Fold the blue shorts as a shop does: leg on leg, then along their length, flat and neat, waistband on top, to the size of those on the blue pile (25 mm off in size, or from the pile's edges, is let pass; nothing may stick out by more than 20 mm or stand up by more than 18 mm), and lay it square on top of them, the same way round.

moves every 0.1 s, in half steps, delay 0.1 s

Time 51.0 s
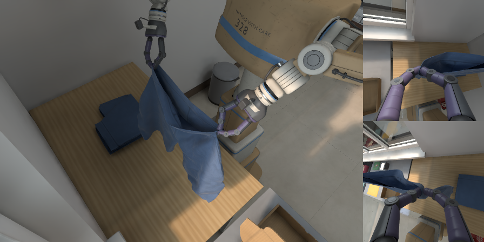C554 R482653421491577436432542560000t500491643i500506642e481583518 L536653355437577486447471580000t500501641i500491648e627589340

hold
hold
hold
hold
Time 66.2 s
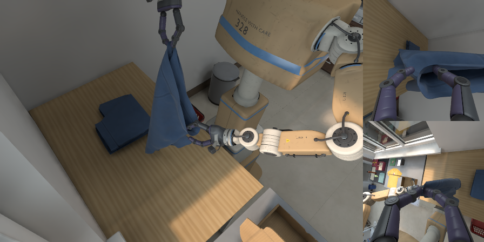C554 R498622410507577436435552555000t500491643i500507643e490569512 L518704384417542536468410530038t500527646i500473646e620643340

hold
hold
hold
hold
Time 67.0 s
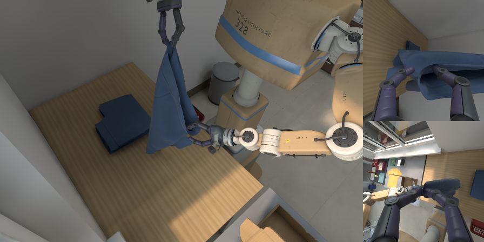C554 R498622410507577436435552555000t500491643i500507643e490569512 L518704384417542536468410530038t500527646i500473646e620643340

hold
hold
hold
L505502506
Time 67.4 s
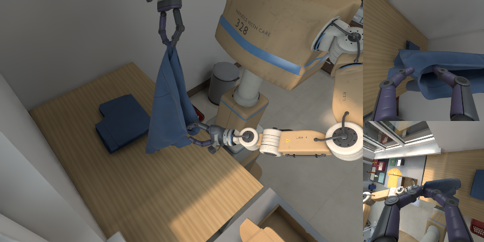C554 R498622410507577436435552555000t500491643i500507643e490569512 L518704384417542536468410530038t500527646i500473646e620643340

L509504509
L510504511
L510504511e496502502
L510504513e496502502
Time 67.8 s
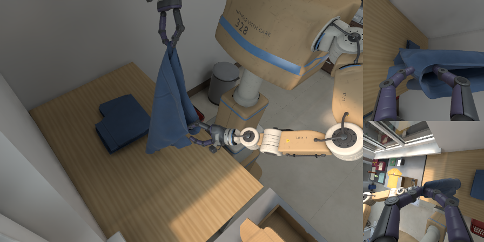C554 R498622410507577436435552555000t500491643i500507643e490569512 L519705385417542536468410530038t500527646i500473646e620644341

L510504511e496504502
L510506511
L510504511
L510504511
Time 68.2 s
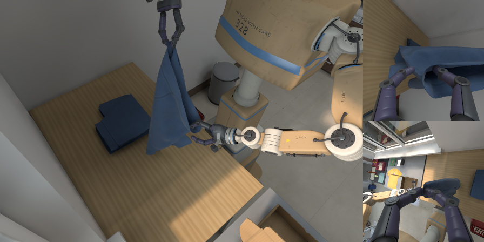C554 R498622410507577436435552555000t500491643i500507643e490569512 L521706387417542536468410530038t500527646i500473646e620645341

L510504511
hold
hold
hold
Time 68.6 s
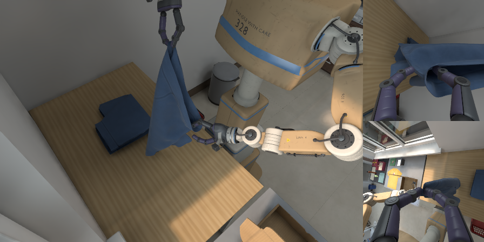C554 R498622410507577436435552555000t500491643i500507643e490569512 L522707389417542536468410530038t500527646i500473646e621646341

hold
hold
hold
hold
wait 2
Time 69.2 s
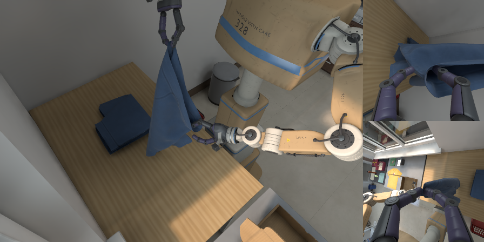C554 R498622410507577436435552555000t500491643i500507643e490569512 L522707389417542536468410530038t500527646i500473646e621646341

hold
hold
hold
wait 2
L506498508
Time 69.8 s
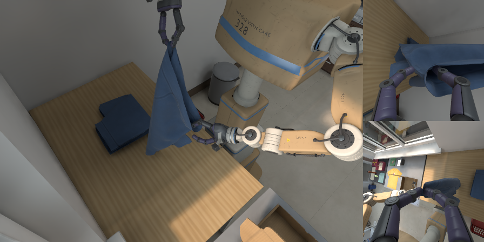C554 R498622410507577436435552555000t500491643i500507643e490569512 L522707389417542536468410530038t500527646i500473646e621646341

L510500513
L511500515
L510500513
L510498513
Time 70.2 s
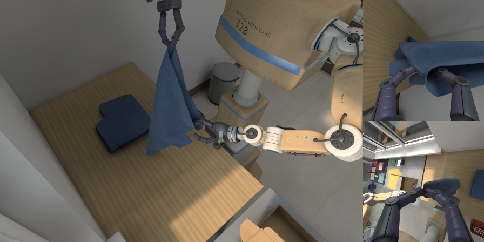C554 R498622410507577436435552555000t500491643i500507643e490569512 L523708391417542536468410530038t500527646i500473646e622646341

L511498515
L511500515
L511500515
hold
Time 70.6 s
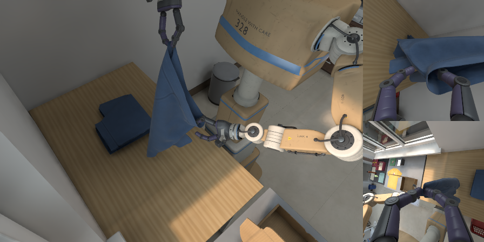C554 R498622410507577436435552555000t500491643i500507643e490569512 L525708393417542536467410530038t500527646i500473646e622647342

hold
hold
hold
hold
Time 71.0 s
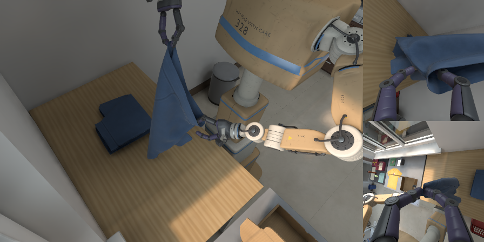C554 R498622410507577436435552555000t500491643i500507643e490569512 L526708394417542536468410530038t500527646i500473646e623648342

hold
hold
hold
hold
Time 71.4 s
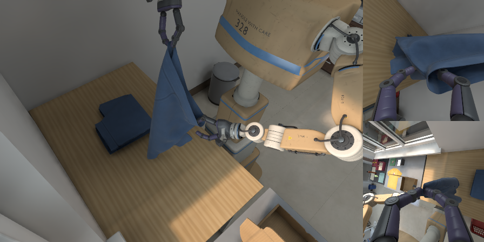C554 R498622410507577436435552555000t500491643i500507643e490569512 L526708394417542536468410530038t500527646i500473646e623648342

hold
hold
hold
hold
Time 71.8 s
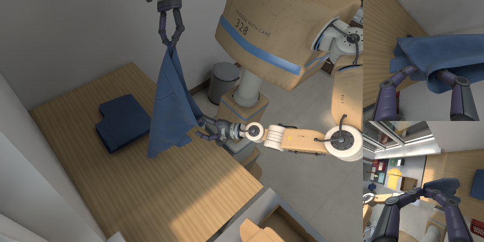C554 R498622410507577436435552555000t500491643i500507643e490569512 L526708394417542536468410530038t500527646i500473646e623648342

hold
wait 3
L505500502t500497499i500503499
L508504503t500490497i500513497
L510504502t500495499i500506499
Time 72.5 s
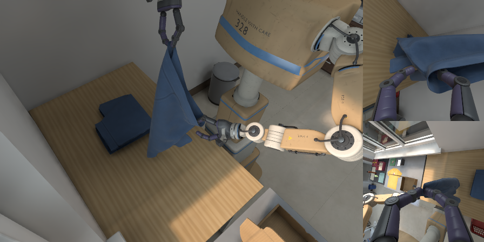C554 R498622410507577436435552555000t500491643i500507643e490569512 L526709394417542536468410530035t500526646i500474646e623648342

L510504502t500486496i500520494
L511504504t500499501i500502501
L511504504t500491498i500514496
L511504504t500505503i500492504
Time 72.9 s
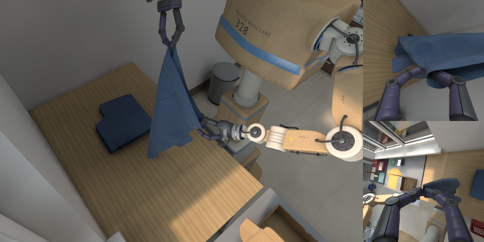C554 R498622410507577436435552555000t500491643i500507643e490569512 L528710394417542536468410530012t500516644i500488643e624648342

L511506504i500494503
L510506502t500504503
L510504502t500501501
Lt500499500
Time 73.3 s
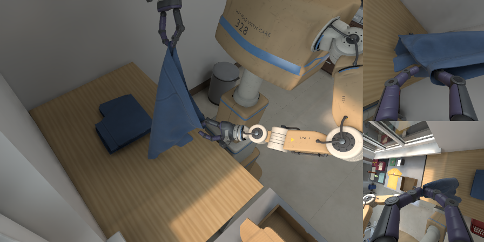C554 R498622410507577436435552555000t500491643i500507643e490569512 L530712394417542536468410530020t500520647i500483646e625649342

hold
hold
Lt500499499
hold
